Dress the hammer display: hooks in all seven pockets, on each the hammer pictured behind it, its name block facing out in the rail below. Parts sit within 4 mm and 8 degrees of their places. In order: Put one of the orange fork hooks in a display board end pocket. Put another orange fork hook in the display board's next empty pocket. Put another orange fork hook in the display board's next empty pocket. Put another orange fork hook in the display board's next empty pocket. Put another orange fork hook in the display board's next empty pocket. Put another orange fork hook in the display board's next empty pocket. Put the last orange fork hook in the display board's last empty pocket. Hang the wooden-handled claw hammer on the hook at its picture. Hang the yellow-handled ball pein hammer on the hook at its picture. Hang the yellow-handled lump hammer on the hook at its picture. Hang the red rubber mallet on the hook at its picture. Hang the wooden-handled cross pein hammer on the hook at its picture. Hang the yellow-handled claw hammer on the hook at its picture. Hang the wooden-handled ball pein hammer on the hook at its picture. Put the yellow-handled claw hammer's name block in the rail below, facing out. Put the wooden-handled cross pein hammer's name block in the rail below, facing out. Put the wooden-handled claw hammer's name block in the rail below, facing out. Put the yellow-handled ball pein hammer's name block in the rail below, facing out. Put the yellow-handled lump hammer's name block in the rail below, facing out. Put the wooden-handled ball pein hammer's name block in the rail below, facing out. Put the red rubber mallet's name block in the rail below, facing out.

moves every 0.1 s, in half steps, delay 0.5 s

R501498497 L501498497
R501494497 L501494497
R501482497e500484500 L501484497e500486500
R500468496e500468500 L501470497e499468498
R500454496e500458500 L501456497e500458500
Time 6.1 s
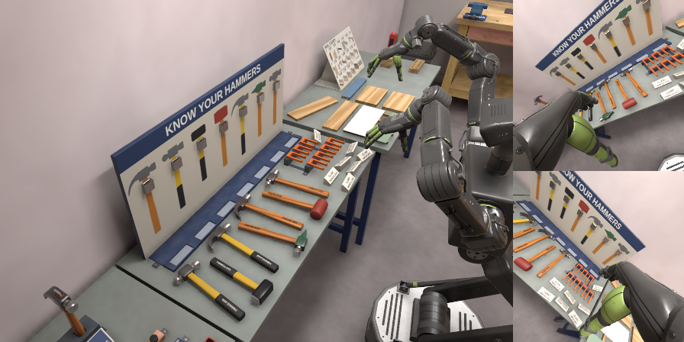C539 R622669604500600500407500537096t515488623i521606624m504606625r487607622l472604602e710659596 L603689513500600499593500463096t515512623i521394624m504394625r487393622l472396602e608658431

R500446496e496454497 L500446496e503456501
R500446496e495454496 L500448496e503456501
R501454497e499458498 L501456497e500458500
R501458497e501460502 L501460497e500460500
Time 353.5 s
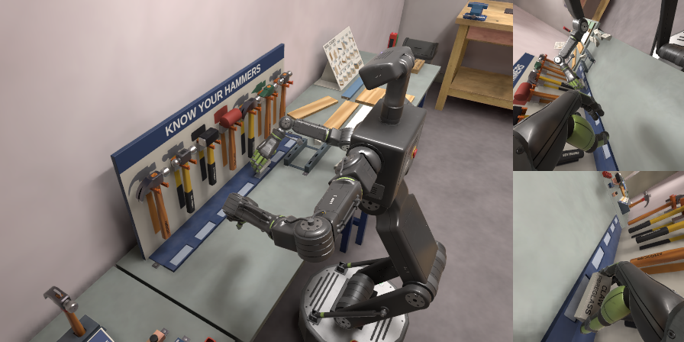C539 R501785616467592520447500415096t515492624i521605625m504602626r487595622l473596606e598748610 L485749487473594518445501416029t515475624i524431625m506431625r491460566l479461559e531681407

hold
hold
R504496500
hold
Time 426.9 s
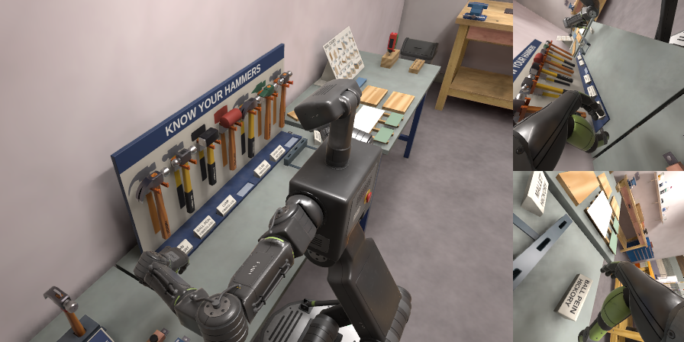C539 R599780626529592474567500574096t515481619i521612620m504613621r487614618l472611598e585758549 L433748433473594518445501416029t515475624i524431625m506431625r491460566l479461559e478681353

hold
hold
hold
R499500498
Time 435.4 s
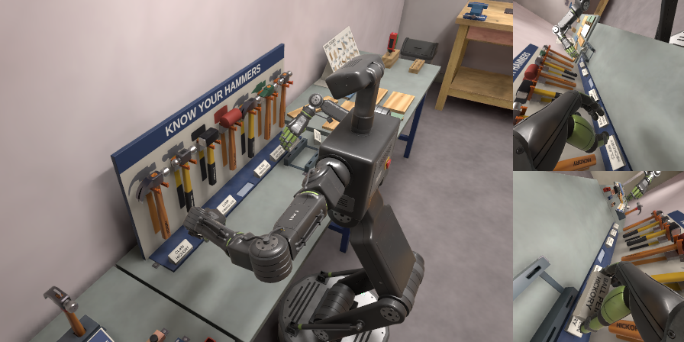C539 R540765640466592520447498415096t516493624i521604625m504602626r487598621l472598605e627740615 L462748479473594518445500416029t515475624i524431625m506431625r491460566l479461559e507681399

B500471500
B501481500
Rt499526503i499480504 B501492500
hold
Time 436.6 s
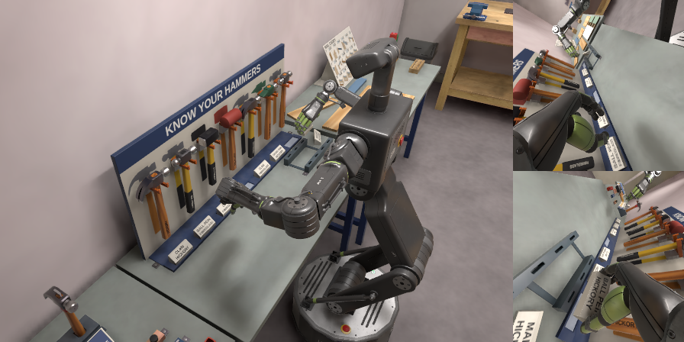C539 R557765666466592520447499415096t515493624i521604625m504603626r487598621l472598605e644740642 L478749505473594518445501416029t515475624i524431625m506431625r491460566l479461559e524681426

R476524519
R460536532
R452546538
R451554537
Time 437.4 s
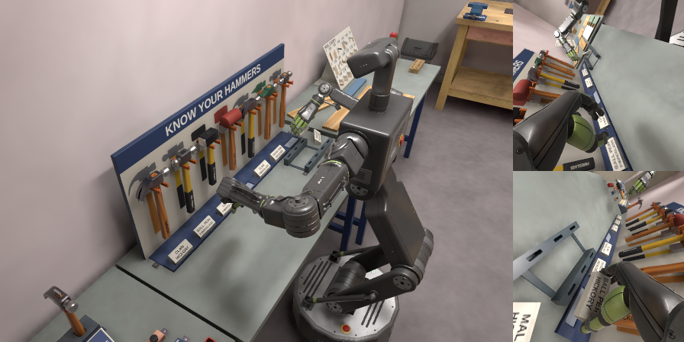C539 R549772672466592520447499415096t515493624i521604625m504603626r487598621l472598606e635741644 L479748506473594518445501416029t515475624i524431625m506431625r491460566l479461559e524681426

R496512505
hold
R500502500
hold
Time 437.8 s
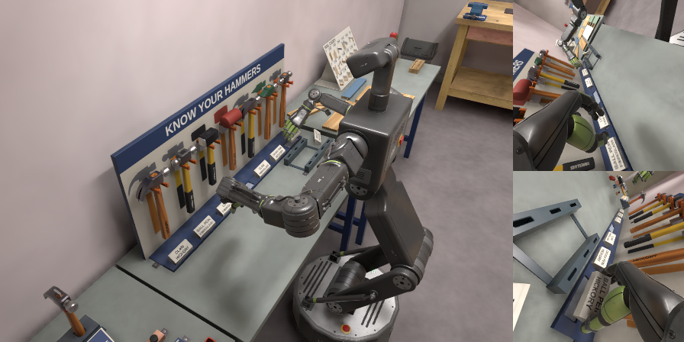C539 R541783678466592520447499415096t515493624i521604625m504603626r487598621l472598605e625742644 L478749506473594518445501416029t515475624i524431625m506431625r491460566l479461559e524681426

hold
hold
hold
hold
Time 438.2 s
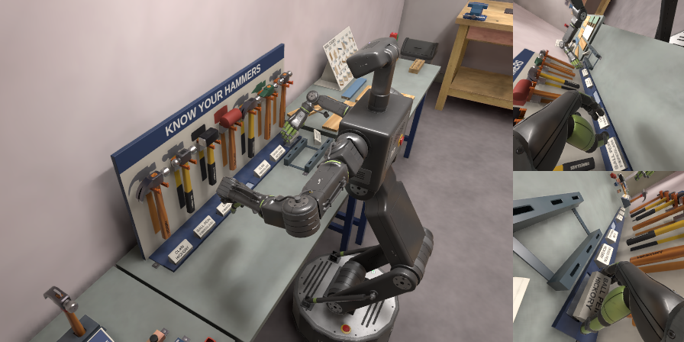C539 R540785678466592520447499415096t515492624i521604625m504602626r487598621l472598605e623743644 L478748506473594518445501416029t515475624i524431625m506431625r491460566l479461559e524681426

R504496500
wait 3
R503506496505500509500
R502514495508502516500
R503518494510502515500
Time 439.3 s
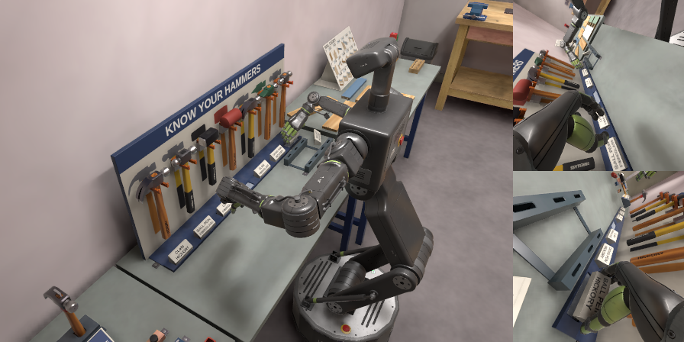C539 R540787678461589523447498415096t515492624i521604625m504602626r487598621l472598605e626745642 L478749506473594518445501416029t515475624i524431625m506431625r491460566l479461559e524681426

R505502497495500496500
R501502502491500487500
R497502504488500481500
R499500503493500486500
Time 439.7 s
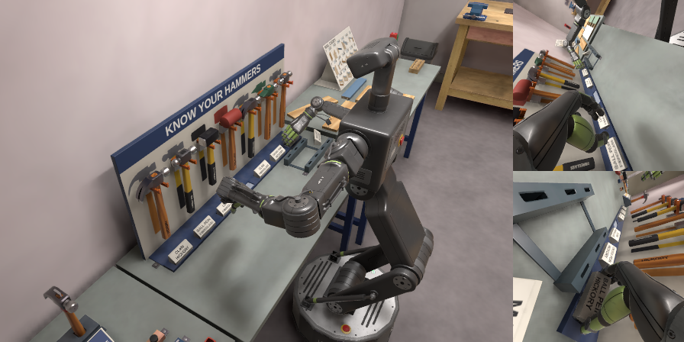C539 R540789677457586526447499415096t515492624i521604625m504602626r487598621l472598605e628747640 L478748506473594518445501416029t515475624i524431625m506431625r491460566l479461559e524681426

R502500499497500495500
hold
hold
R502498499t501513503i499490503m501495501
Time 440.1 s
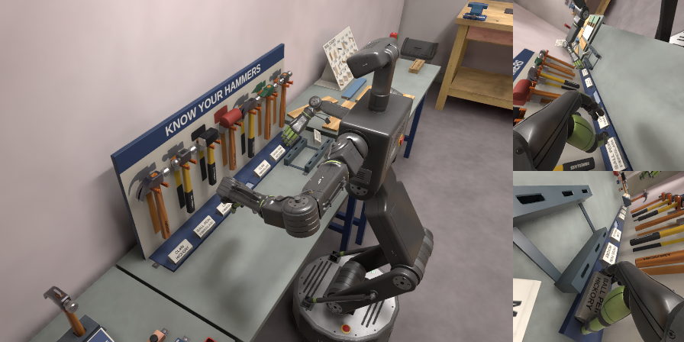C539 R540790677464591521447498415096t514492624i521604625m503602626r487598621l472598606e624745642 L478748506473594518445501416029t515475624i524431625m506431625r491460566l479461559e524681426

R502498499t501500500i500499500m501500500
Rt500498500i500501500m500502500r500502500l500502499
R503496501t500498499i500503499m500505499r500505500l500503498
Rt501494497i500510495m500511495r500515496l500510494
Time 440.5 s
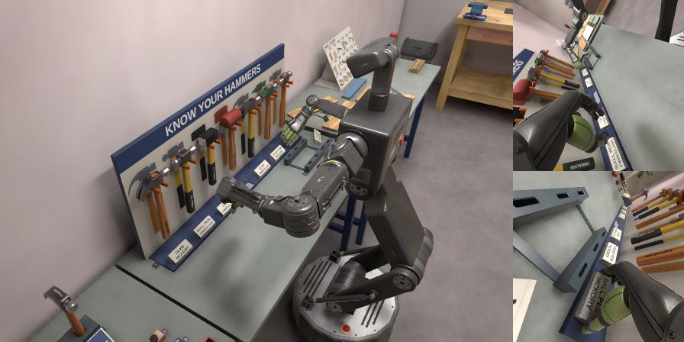C539 R540790677466592520447499415096t514492624i521604625m503602626r487598621l472598605e623744642 L478748506473594518445501416029t515475624i524431625m506431625r491460566l479461559e524681426

R503494501t501492495i500506496m500508496l500510494
R507480496t501494496i501505496r500509497
R512466494t500499499i501503498l500503498
R512462494
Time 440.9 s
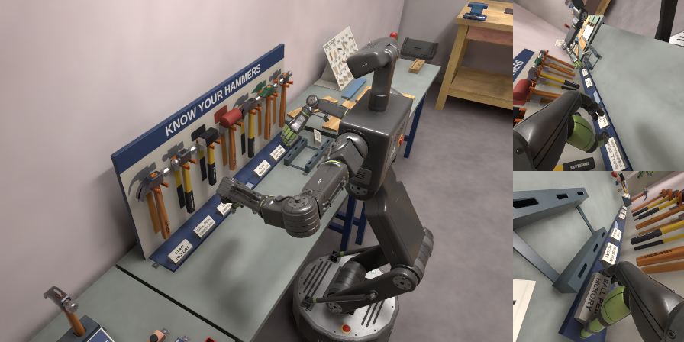C539 R540790677466592520447499415096t514487622i520606624m504604626r487600621l472600605e623744643 L478749506473594518445501416029t515475624i524431625m506431625r491460566l479461559e524681426

R512466492t500501500
R509474495
R505484497i500499500
R504490498
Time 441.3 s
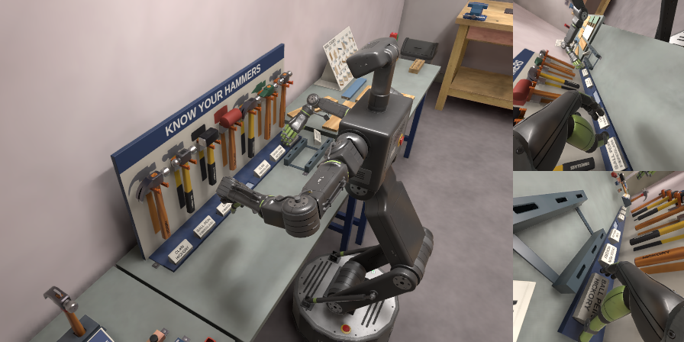C539 R542786677466592520447499415096t515480619i521612621m504612622r487613618l472610599e625744643 L478749506473594518445501416029t515475624i524431625m506431625r491460566l479461559e524681426

hold
hold
R502498499
hold
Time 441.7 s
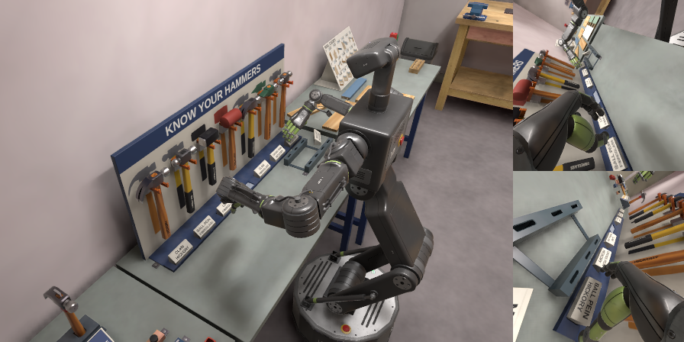C539 R543781676466592520447499415096t515481619i521613620m504612622r487614618l472610598e628743644 L478748506473594518445501416029t515475624i524431625m506431625r491460566l479461559e524681426

hold
R523492506500492500500
R547484512500482500500
R572474521502470499500
R589468528502462499500
R597466531500460500500
R596472529500460500500
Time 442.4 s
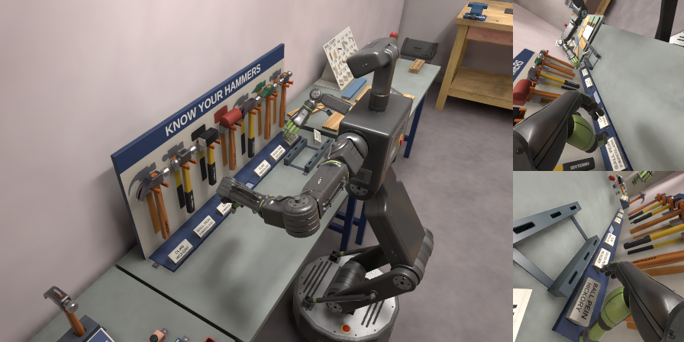C539 R544780675466592520447499415096t515481619i521612620m504612622r487614618l472610598e629742644 L478749506473594518445501416029t515475624i524431625m506431625r491460566l479461559e524681426

R577490523502466499500
R554510517502474499500
R530532509500486500500e505486509
R511542503500494500500e500494504
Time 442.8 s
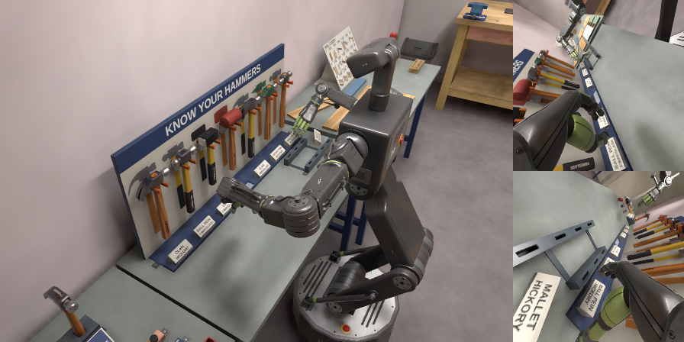C539 R560775680463592512468500405096t515481619i521612620m504612622r487614618l472610598e636735649 L478748506473594518445501416029t515475624i524431625m506431625r491460566l479461559e524681426

R503534501
R499520498
R502510499
R502506499
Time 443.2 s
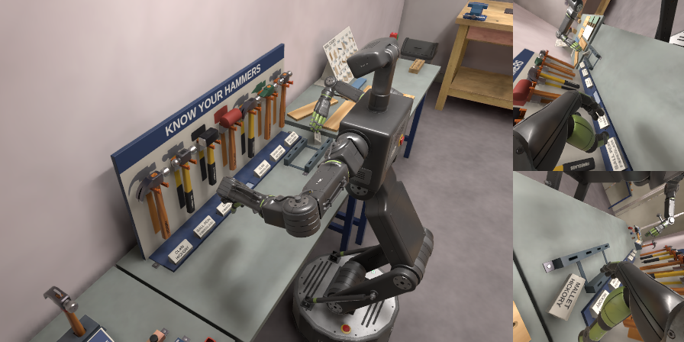C539 R574774685460592504491500400096t515481619i521612620m504612622r487614618l472610598e639730652 L479748506473594518445501416029t515475624i524431625m506431625r491460566l479461559e524681426

hold
hold
hold
R502510499
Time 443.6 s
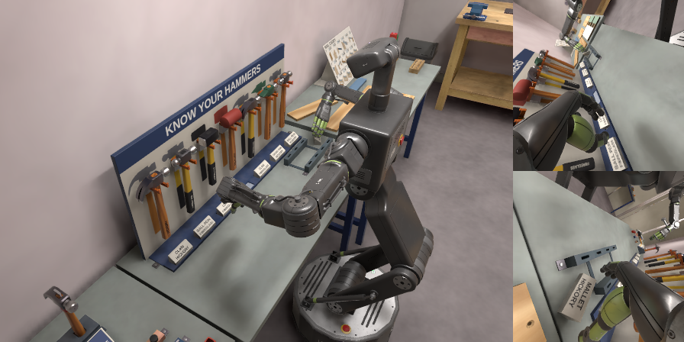C539 R574781685460592504492500400096t515481619i521612620m504612622r487614618l472610598e638731652 L478748506473594518445501416029t515475624i524431625m506431625r491460566l479461559e524681426

R502524499502500499500
R502532499
R502532499
R502530499
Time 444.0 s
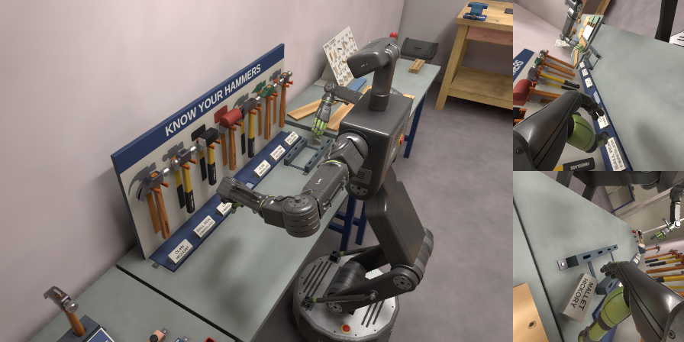C539 R575782685460592504492500400096t515481619i521612620m504612622r487614618l472610598e638731651 L479748506473594518445501416029t515475624i524431625m506431625r491460566l479461559e524681426

R502526499
R500514500500500500500
hold
R502498499
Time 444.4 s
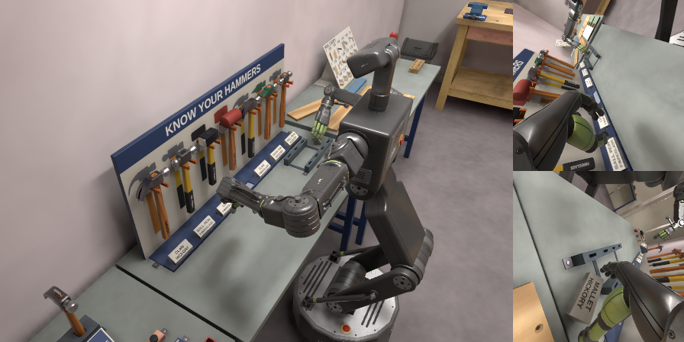C539 R575788685461592504492501400096t515481619i521612620m504612622r487614618l472610598e637733651 L478748506473594518445501416029t515475624i524431625m506431625r491460566l479461559e524681426

hold
Rt500504503i500496503m500495503r500495503l500491506
Rt500511505i500490505m500489504r500488504l500487508
Rt500513504i500487504m500489503r500488503
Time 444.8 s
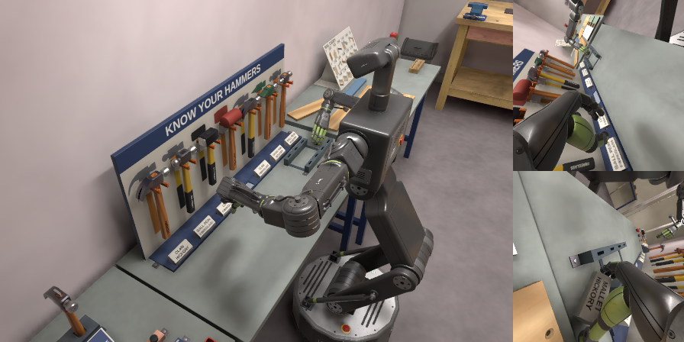C539 R575792685461592504492501400096t515481619i521612620m504612622r487614618l472610598e635734650 L478748506473594518445501416029t515475624i524431625m506431625r491460566l479461559e524681426

Rt500513502i500487502m500489501r500490501l500496502
Rt500498499i500503499m500495500r500494500l500498501
Rt500502501i500497501m500499500r500496500
Rt500515504i500490503m500497501
Rt501529504i499482504m500495501
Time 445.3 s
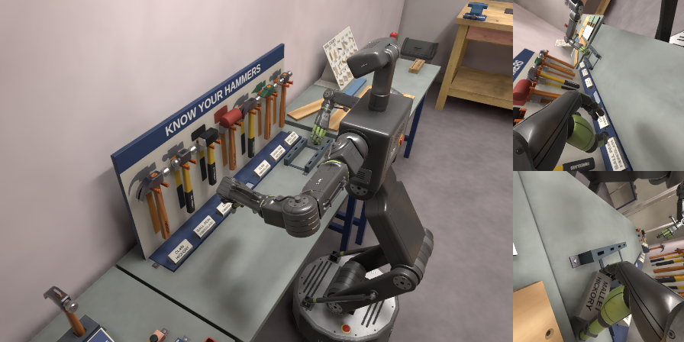C539 R575792685461592504492501400096t515489623i521604625m504603625r487603621l472598605e635734650 L478748506473594518445501416029t515475624i524431625m506431625r491460566l479461559e524681426

Rt501530504m500493501
Rt501532504i499479502m501488500r500496500l501498501
Rt501530504i499477502m501487500r500495500l501497501
hold
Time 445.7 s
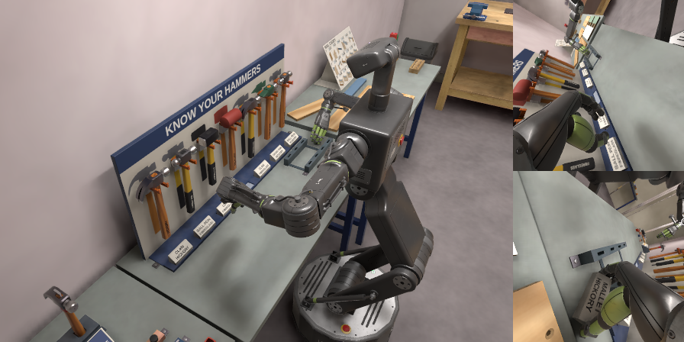C539 R575792685461592504492501400096t515489623i521601625m504601625r487597621l472596606e635734650 L478748506473594518445501416029t515475624i524431625m506431625r491460566l479461559e524681426

Rt501532504i500481502m500488500
R500496500
R500478500
R502458499
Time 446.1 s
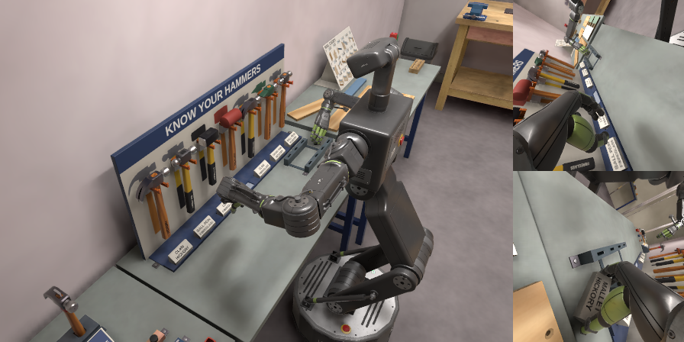C539 R575792685461592504492501400095t514491624i521600625m504601625r487594621l473594607e635734650 L479748506473594518445501416029t515475624i524431625m506431625r491460566l479461559e524681426

R502442499
R501436497
R493440486500502500500
R478450471500504500500
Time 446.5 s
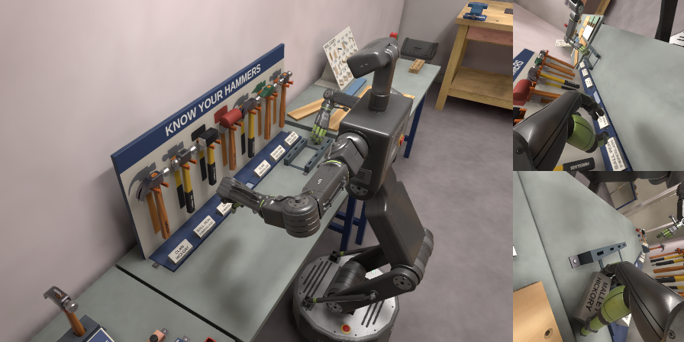C539 R575790685461592504492501400096t515490624i522601625m504601625r487592621l473593608e636734650 L478748506473594518445501416029t515475624i524431625m506431625r491460566l479461559e524681426

R460466449500506500500
R444480432499508503500
R435490419499508503500
R433494415499508503500
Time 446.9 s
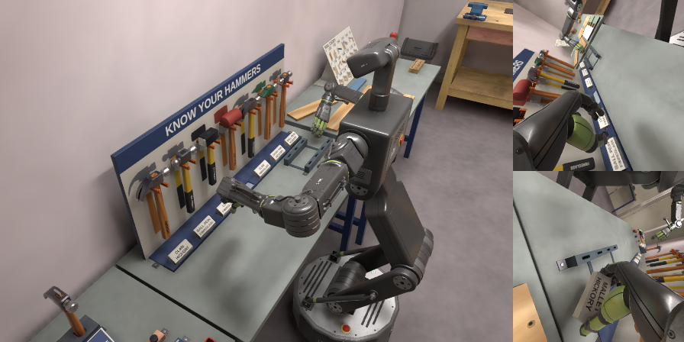C539 R574778684461592505491501400096t515490624i522601625m504601625r487592621l473593608e640731652 L479748506473594518445500416029t515475624i524431625m506431625r491460566l479461559e524681426

R433498415499510503500
R434498417499510503500
R433500415500508500500
R432500416501510502500
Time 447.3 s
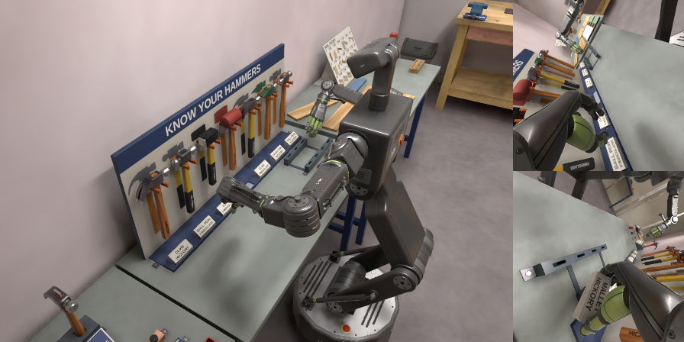C539 R563773670461592507486501401096t515490624i522601625m504601625r487592621l473593608e640734649 L479748506473594518445500416029t515475624i524431625m506431625r491460566l479461559e524681426

R432500416499510503500
R433500418498510501500t502532504
R432500416498510501500
R432500416501510502500
